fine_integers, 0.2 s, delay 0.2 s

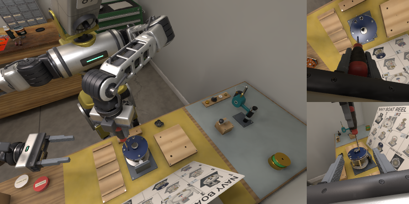R 367 -240 237, 44 88 -18, 89 -45 0, 66. L 442 -74 268, 0 0 -100, 73 68 0, 29. Base. Camera 716 -120 692, -55 37 -75, 60 80 -5
36670,-23959,23670,-17004,-10514,-14258,6566,44169,-7412,26754,-12575,-28744,-49,2898,0,0,0

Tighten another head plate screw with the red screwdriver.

36658,-23950,23673,-17003,-10514,-14261,6566,46309,-6092,26815,440,-31420,-33,2,0,3,3
